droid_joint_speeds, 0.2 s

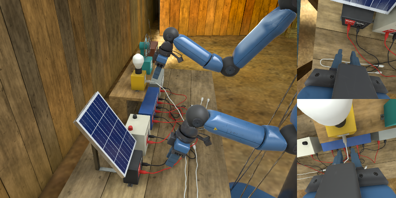R joints 3 27 95 1 -104 -2, 635 -243 250, 30 0 -95, -2 -100 -1, 28. L joints 1 0 107 0 -87 -1, 512 223 124, 35 0 -94, 1 -100 0, 28. Torso joints 752. Base. Camera 482 859 769, 15 -84 -51, -99 -17 -1

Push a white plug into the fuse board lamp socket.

[-0.02, -0.59, 0.97, -0.16, -0.44, 0.37, 0.70, 0.00, 0.01, -0.03, 0.00, 0.00, 0.00, 0.70, 0.000, 0.000, 0.000, 0.00]
